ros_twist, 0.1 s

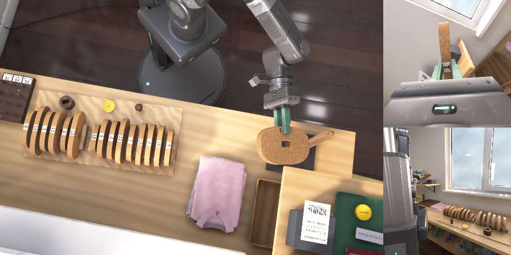R 631 -94 488, 80 -60 -8, -30 -28 -91, 20. Base. Camera 623 -439 1478, -16 14 -98, 62 78 1

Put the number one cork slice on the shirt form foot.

twist: {linear: {x: 0.108, y: 0.210, z: 0.025}, angular: {x: 0.40, y: -0.51, z: -0.31}}
gripper: {position: 0.000}
cmd_vel: {linear: {x: 0.000, y: 0.000}, angular: {z: 0.00}}
